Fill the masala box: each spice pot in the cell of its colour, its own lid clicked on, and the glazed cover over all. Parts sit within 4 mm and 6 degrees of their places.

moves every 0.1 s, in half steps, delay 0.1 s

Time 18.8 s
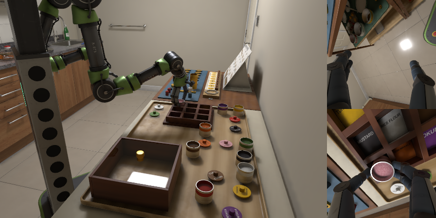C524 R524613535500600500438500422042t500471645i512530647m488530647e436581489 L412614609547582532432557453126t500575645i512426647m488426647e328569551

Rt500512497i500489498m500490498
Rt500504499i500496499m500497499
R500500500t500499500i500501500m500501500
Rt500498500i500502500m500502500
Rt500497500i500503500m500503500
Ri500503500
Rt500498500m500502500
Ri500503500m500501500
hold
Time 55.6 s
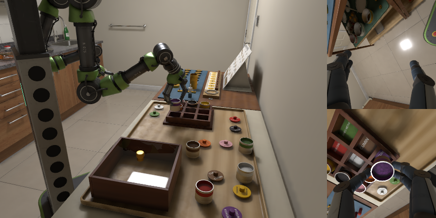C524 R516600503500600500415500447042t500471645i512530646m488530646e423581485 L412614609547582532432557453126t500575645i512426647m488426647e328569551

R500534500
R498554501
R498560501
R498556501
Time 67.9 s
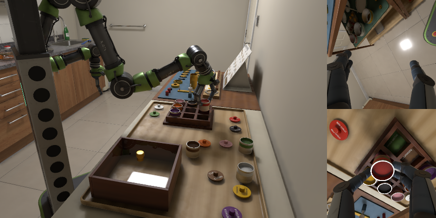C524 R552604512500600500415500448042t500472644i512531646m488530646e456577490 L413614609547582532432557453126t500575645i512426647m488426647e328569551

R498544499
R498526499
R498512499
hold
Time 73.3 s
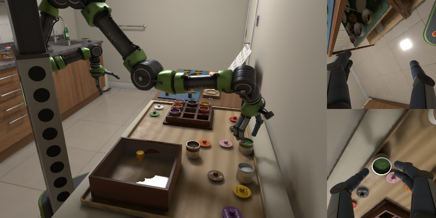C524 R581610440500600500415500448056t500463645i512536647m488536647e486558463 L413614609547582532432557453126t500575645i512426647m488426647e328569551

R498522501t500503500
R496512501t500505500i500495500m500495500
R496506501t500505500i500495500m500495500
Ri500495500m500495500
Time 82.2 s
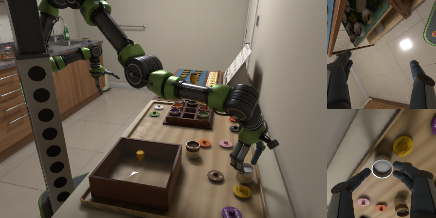C524 R568613400500600500415500447050t500467645i512534646m488533646e485549443 L413614608547582532432557453126t500575645i512426647m488426647e328569551

R496514501t500504501i500495501
Rt500498500i500495500m500501500
Rt500503499i500498499m500498499
Rt500510497i500494498m500493498
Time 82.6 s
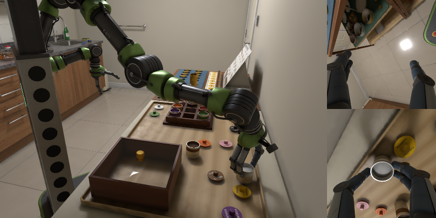C524 R568615400500600500415500447046t500468646i512530647m488532647e485549443 L413614609547582532432557453126t500575645i512426647m488426647e328569551

Rt500517496i500490498m500488498
Rt500517496i500488498m500488498
Rt500516496m500488498
R499490502i500487497m500487497
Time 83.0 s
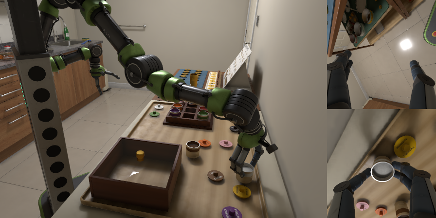C524 R568615400500600500415500447042t500472645i512530647m488531646e485549443 L413614608547582532432557453126t500575645i512426647m488426647e328569551

R497474503
R495458518
R485446544
R476448577500498500500
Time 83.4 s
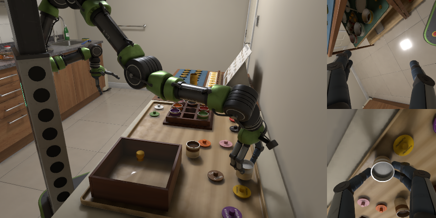C524 R568612401500600500415500447042t500472645i512530647m488530646e484550444 L413614608546582532432557453126t500575645i512426647m488426647e328569551

R468456607
R463464625
R461472634501498502500
R460476636501496502500
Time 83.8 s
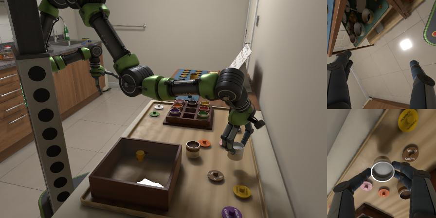C524 R563605418501600500416500446042t500472645i512530647m488530646e477561454 L413614609546582532432557453126t500575645i512426647m488426647e328569551

R460480636
R457480635
R457480635502498499500
R459480634502496499500
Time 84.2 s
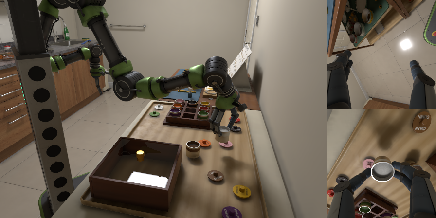C524 R557602441500600500417500445042t500472645i512530647m488530646e468570466 L413614609546582532432557453126t500575645i512426647m488426647e328569551

R460480636
R460480636500496500500
R460480636
R460480636500496500500
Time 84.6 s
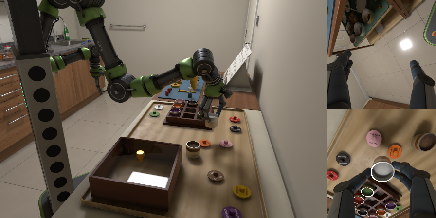C524 R550599464500600499418500443042t500472645i512530647m488530646e460575476 L413614609546582532432557453126t500575645i512426647m488426647e328569551

R460478636
R459480634
R459480634502498501500
R461482634502496501500
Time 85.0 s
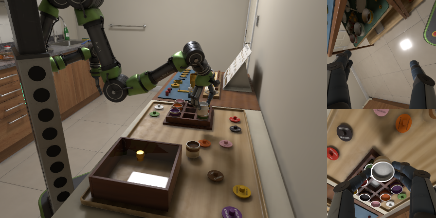C524 R544595486500600499419500442042t500472645i512530647m488530646e453578483 L413614609546582532432557453126t500575645i512426647m488426647e328569551

R461484634
R464492623
R468504605500498500500
R475518574
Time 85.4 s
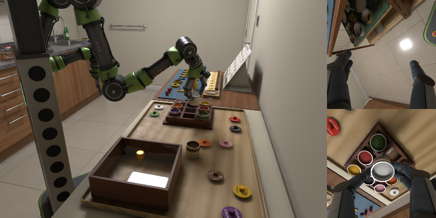C524 R538593508500600500420500441042t500472645i512530647m488530646e449579488 L413614609546582532432557453126t500575645i512426647m488426647e328569551

R485528542
R492530517
R497524505
R498514501
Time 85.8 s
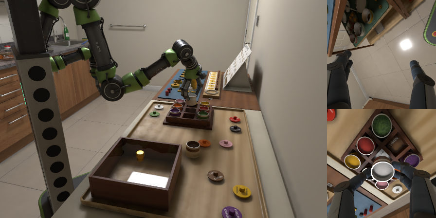C524 R536598515500600499420500440042t500472645i512530647m488530646e446579490 L413614609547582532432557453126t500575645i512426647m488426647e328569551

hold
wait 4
R498500499
R499500498
hold
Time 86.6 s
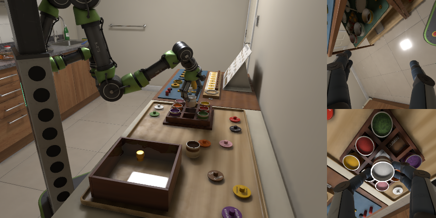C524 R536599515500600500420500440042t500472645i512530647m488530646e445580489 L413614609547582532432557453126t500575645i512426647m488426647e328569551

hold
hold
R498516499
R498534499
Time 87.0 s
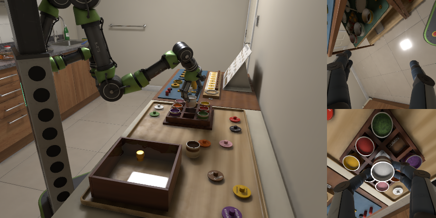C524 R536600515500600500420500440042t500472645i512530647m488530646e445580489 L413614609547582532432557453126t500575645i512426647m488426647e328569551

R498554499
R499560498
R498556499
R498544499
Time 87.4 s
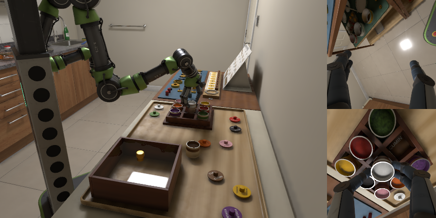C524 R536608515500600500420499440042t500472645i512530647m488530646e443580489 L413614609547582532432557453126t500575645i512426647m488426647e328569551

R498526499
hold
hold
hold
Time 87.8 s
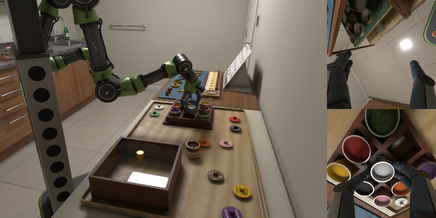C524 R536613515500600500420500440042t500472645i512530646m488530646e441580488 L412614609547582532432557453126t500575645i512426647m488426647e328569551

Rt500507499i500493499m500493499
R498500501t500501500i500500501m500500501
Rt500499500i500502500m500502500
Rt500497500i500503500m500503500
hold
Rt500498500i500502500m500502500
Ri500502500m500500499
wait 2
R500496500
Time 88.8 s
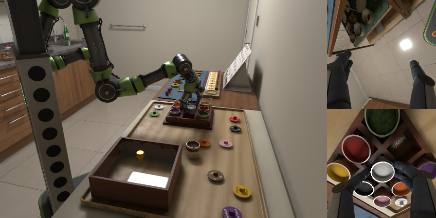C524 R536613515500600500420500440049t500468645i512534647m488533646e441580488 L413614609547582532432557453126t500575645i512426647m488426647e328569551

R500486500m500500501
R499470498t500499500i500499500
R497454488
R495444468502504499500
R494446437502510499500t500496500i500503500m500503500
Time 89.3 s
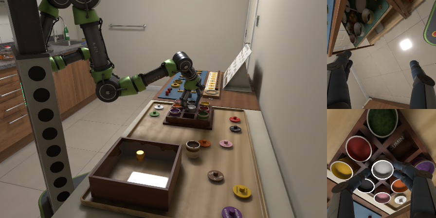C524 R536609515500600500420500440049t500467645i512534647m488533646e441580489 L413614609547582532432557453126t500575645i512426647m488426647e328569551

R491456403500516500500t500495500
R488470377500518500500t500494500i500505500m500505500
R486480365500520500500m500504500
R486486358500522500500
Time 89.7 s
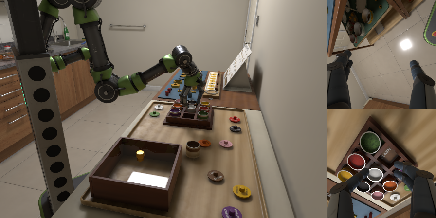C524 R535602501500600501416501446056t500463645i512536647m488536646e441580487 L413614609547582532432557453126t500575645i512426647m488426647e328569551

R486490358498522501500
R488490358498522501500
R488490358498522501500
R488490358498522501500
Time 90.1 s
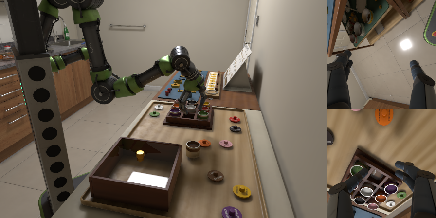C524 R533600478500600501410501457061t500461645i512538647m488538646e440580484 L412614609547582532432557453126t500575645i512426647m488426647e328569551

R486490358498522501500
R487492360498520501500
R488494362498520501500
R488502372498520501500
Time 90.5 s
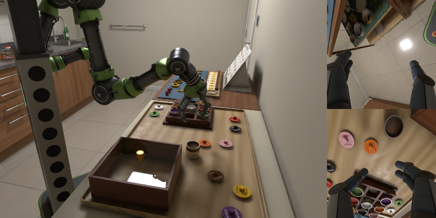C524 R532598454500600501405500469061t500461645i512538647m488538646e443580479 L413614609547582532432557453126t500575645i512426647m488426647e328569551

R490512391498518501500
R492522421500512500500
R494532456
R496532480
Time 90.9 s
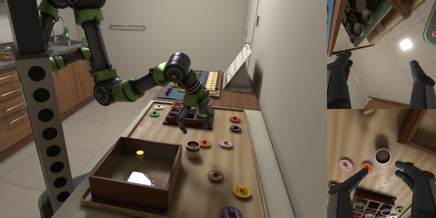C524 R530600435500600501402500478061t500461645i512538647m488538646e447579474 L413614608547582532432557453126t500575645i512426647m488426647e328569551

R497524497
R498514501
hold
hold
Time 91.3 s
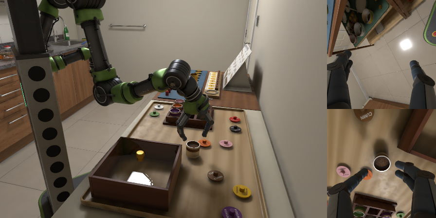C524 R530604432500600501402500479061t500461645i512538647m488538646e446579474 L413614609547582532432557453126t500575645i512426647m488426647e328569551

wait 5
R499498502
hold
hold
R498510501t500501500i500499500m500499500
R498524501t500503500i500497500m500497500
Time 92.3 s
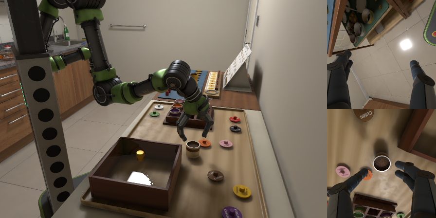C524 R530605433500600501402500479061t500461645i512538647m488538646e446579474 L413614608547582532432557453126t500575645i512426647m488426647e328569551

R498538501t500505500
R498546501t500503500i500497500m500497500
R498542501t500503500i500497500m500497500
R498534501t500508499i500493499m500493499
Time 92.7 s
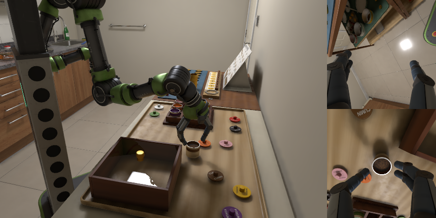C524 R530609433500600501402500479056t500464645i512536647m488536646e444579475 L413614608547582532432557453126t500575645i512426647m488426647e328569551

R498522501t500505500i500495500m500495500
R498514501t500504500i500495500m500495500
Rt500499500i500500501m500500501
Rt500506499i500495499m500496499
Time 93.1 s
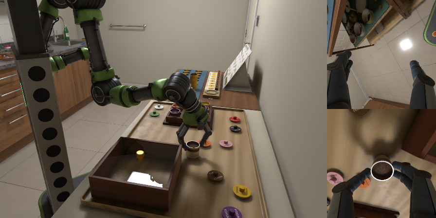C524 R530615433500600501402500479046t500469645i512531646m488531646e443579476 L413614609547582532432557453126t500575645i512426647m488426647e328569551

Rt500513497i500491498m500491498
R499500502t500516496i500487497m500488497
hold
Rt500515496i500486497m500487497
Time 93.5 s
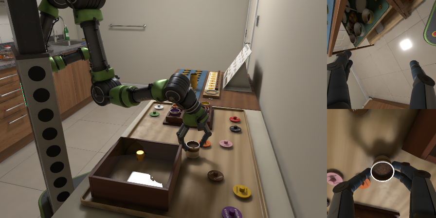C524 R530615433500600501402500479043t500471644i512531646m488530646e443579476 L413614608547582532432557453126t500575645i512426647m488426647e328569551

R498490501
R498476501
R500456508
R501440525498496499500
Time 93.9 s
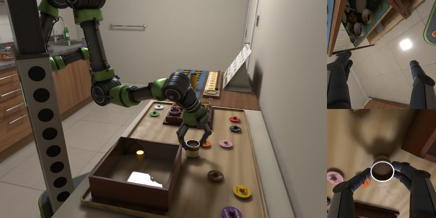C524 R530614433500600501402500479042t500471644i512530646m488530646e443579476 L413614608547582532432557453126t500575645i512426647m488426647e328569551

R501434554500490500500
R500440587500484500500
R501450614500480500500
R502460630500476500500
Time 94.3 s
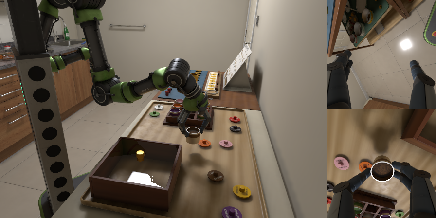C524 R530604442500600500404500473042t500471644i512530646m488530646e444579477 L413614608547582532432557453126t500575645i512426647m488426647e328569551

R504466636500474500500
R504470636500474500500
R502472637502474499500
R504472636502474499500
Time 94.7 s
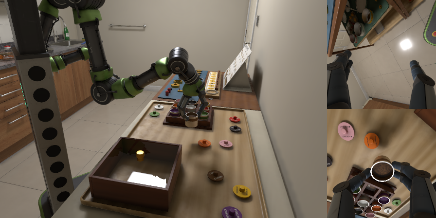C524 R531598465500600499408500460042t500471644i512530646m488530646e441580481 L413614609547582532432557453126t500575645i512426647m488426647e328569551

R504474636502474499500
R503478634502474499500
R502486622502476499500
R501498604502480499500
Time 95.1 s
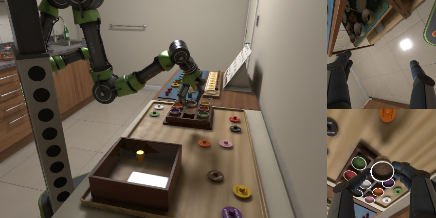C524 R532594487500600499415500447042t500471644i512530646m488530646e441580484 L413614609547582532432557453126t500575645i512426647m488426647e328569551

R500512573
R499526542502492501500
R499528517
R499524502500498500500
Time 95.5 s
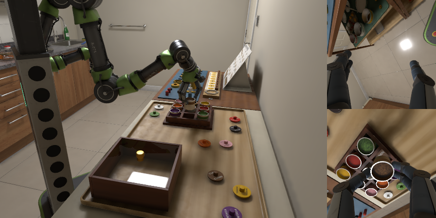C524 R532597499500600500420500440042t500471644i512530646m488530646e442580486 L413614609547582532432557453126t500575645i512426647m488426647e328569551

R498514499
hold
R498502501
hold
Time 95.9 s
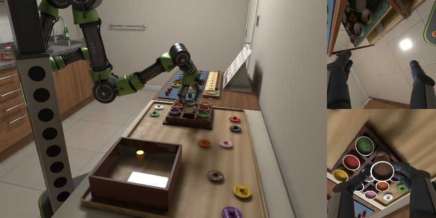C524 R532599499500600500420500440042t500471644i512530646m488530646e440580486 L413614609547582532432557453126t500575645i512426647m488426647e328569551

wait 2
R498514499
R498532499
R496552499
R498560501
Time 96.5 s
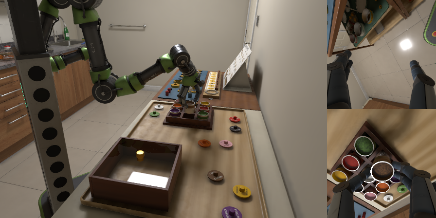C524 R532602499500600500420500440042t500471644i512530646m488530646e439580486 L413614609547582532432557453126t500575645i512426647m488426647e328569551

R498556501
R498546501
hold
R498512499
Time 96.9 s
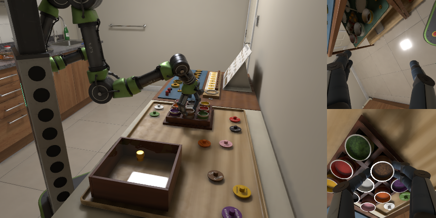C524 R532611499500600500420500440042t500471644i512530646m488530646e436581486 L413614609547582532432557453126t500575645i512426647m488426647e328569551

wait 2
Rt500511498i500490498m500491499
Rt500504499i500497499m500497499
R498500501t500499500i500501500m500501500
Rt500498500i500502500m500502500
Rt500498500i500503500m500503500
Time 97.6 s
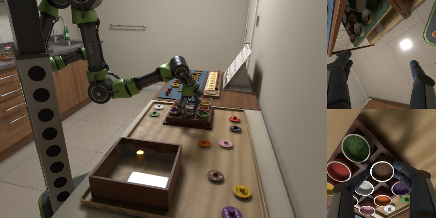C524 R532613499500600500420500440045t500469645i512532646m488531646e435581486 L412614609547582532432557453126t500575645i512426647m488426647e328569551

hold
Rt500499500
R498496501t500498500
R498492501
R498478499
R501460496t500498501
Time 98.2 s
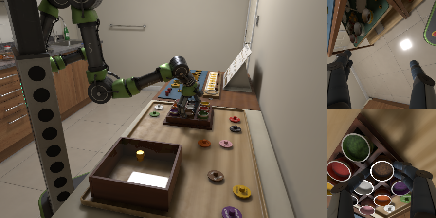C524 R532612499500600500420500440050t500467645i512534646m488533646e435581486 L413614609547582532432557453126t500575645i512426647m488426647e328569551

R505446476
R511442451500498500500t500502501i500497501m500497501
R519452413500496500500t500504500i500497500m500497500
R525464385500494500500t500503500
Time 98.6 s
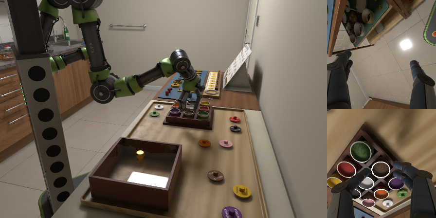C524 R533604495500600500420500440050t500466645i512533647m488533646e438581486 L412614609547582532432557453126t500575645i512426647m488426647e328569551

R530474366500492500500t500503500i500498500m500498500
R533482360500492500500t500507498i500494499m500495499
R532488358500492500500t500505500i500495500m500496500
R531494362500494500500t500504500i500495500m500496500
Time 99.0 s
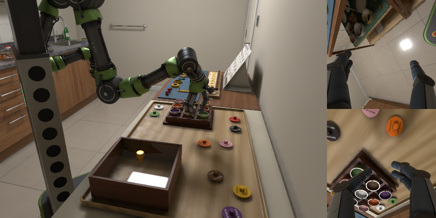C524 R539600473500600500423501436040t500472645i512529646m488529646e447579482 L413614609547582532432557453126t500575645i512426647m488426647e328569551

R525504378500494500500t500503501i500496501m500496501
R521514400i500496500
R512526434t500502500i500498500m500499500
R505532467498498501500t500508498i500494499m500494499
